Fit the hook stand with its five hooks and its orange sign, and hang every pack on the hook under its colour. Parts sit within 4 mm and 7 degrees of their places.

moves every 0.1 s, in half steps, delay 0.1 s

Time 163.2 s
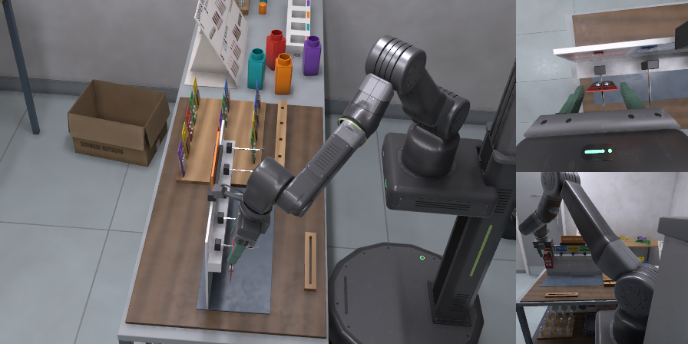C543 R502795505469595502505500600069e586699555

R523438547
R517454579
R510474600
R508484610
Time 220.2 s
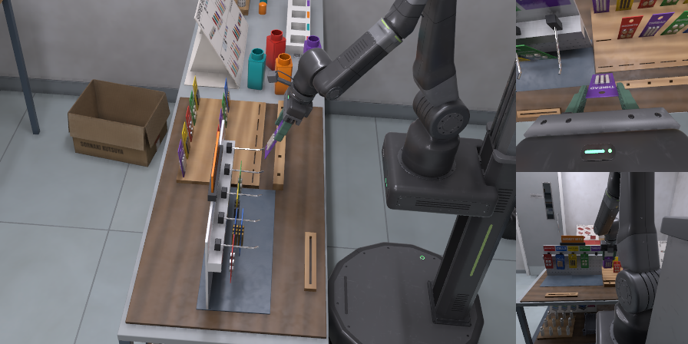C543 R528795608464593502505500600055e610671606

R498500481500500488500
R494500458499500475500
R488502436497500463500
R485500423497498456500
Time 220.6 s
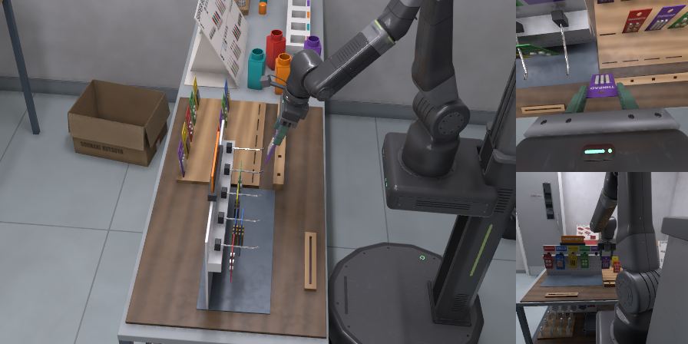C543 R527796600480598501506500600055e604673603

R477502434496498460500
R468504455497500473500
R466508479499500485500
R466510495
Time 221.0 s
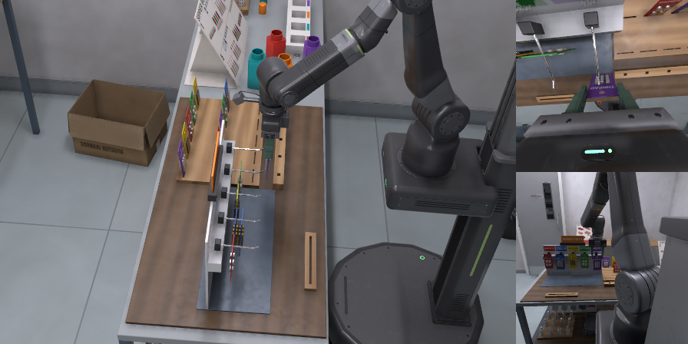C543 R520797589501600500505500600055e591679597

R465508501
R463504503
R458502504
R458502504
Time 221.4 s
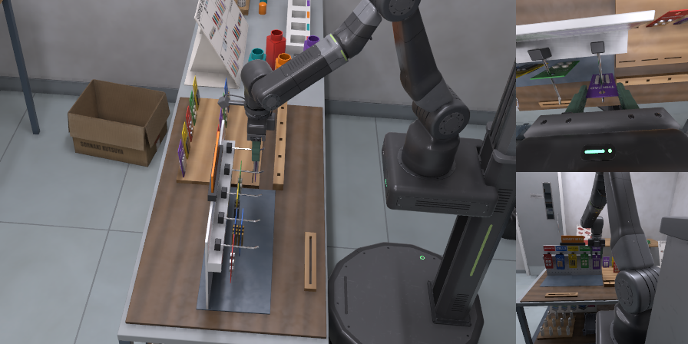C543 R512798590502600500505500600055e584683596

R463500503
R469500502
R482502500
R496506501500500500513
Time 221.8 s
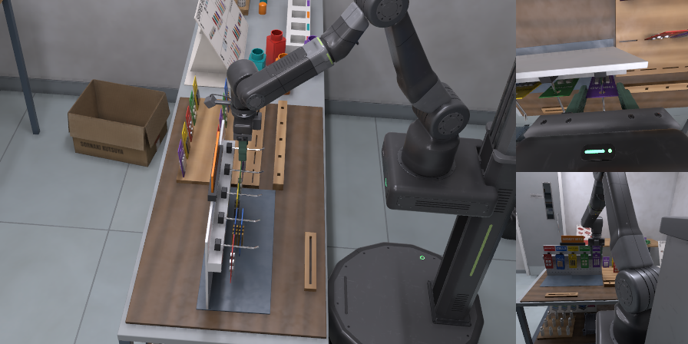C543 R504799590502600500505500600055e579686596

hold
hold
hold
hold
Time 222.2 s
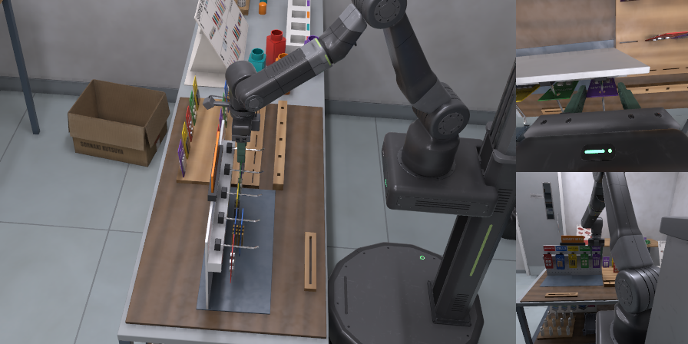C543 R505800590502600500505500600068e578686595

R502500500
hold
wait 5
R504496503
hold
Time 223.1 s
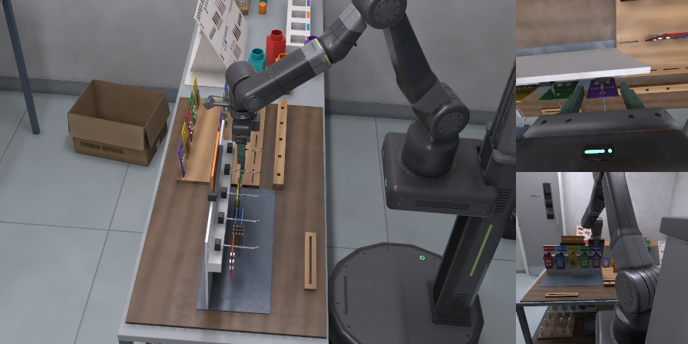C543 R505800590502600500505500600068e579686595

hold
R502500500
hold
R502496500
